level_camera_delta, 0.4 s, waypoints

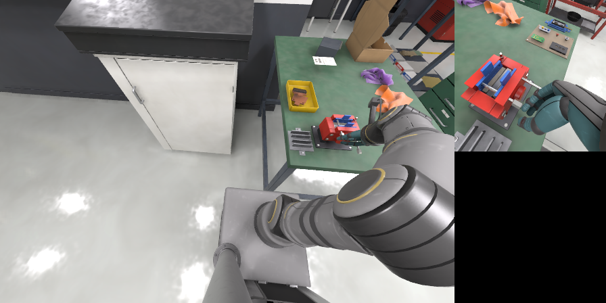R 421 461 308, -37 81 45, 89 45 -10, 10, tips 12 27 104, 19 49 104, 5 51 105. Base. Camera 563, 0 87 49, 100 0 0

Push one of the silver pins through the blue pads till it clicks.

R500499502501500500502t500499500i503506502m500500500 B500500500
